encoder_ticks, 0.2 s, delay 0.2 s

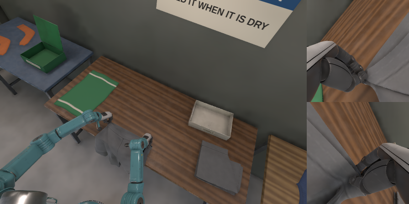R joints 62 7 -38 64 8 -77 19, 679 -162 67, 2 -26 -97, 100 10 0, 0, tips 17 45 122, 22 57 126, 3 54 124. L joints 65 20 -46 66 36 -66 19, 678 168 68, 1 0 -100, -98 20 -1, 0, tips 13 -48 121, 21 -49 123, 6 -57 126. Torso joints 287. Base. Camera 277 -299 1166, 54 20 -81, 47 -88 10
2752,2132,1618,2774,2141,1175,2266,0,17,45,122,22,57,126,3,54,124,2791,2270,1522,2798,2462,1296,2266,0,13,-48,121,21,-49,123,6,-57,126,287,0,0,2048

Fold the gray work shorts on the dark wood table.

2754,2130,1619,2763,2141,1183,2264,0,20,76,104,19,32,112,5,44,119,2794,2266,1521,2784,2464,1300,2258,0,20,-76,104,20,-32,113,5,-42,118,287,17,0,2048
